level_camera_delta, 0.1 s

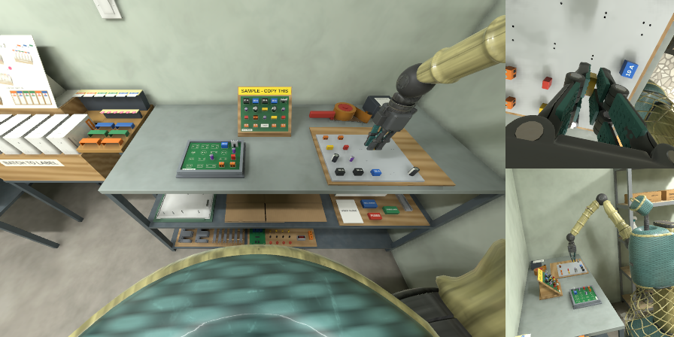R 459 444 503, 2 100 -1, -1 -1 -100, 11. Base. Camera 554, 0 76 65, 100 0 0

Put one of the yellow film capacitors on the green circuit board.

R445501501500500501489 B500500500
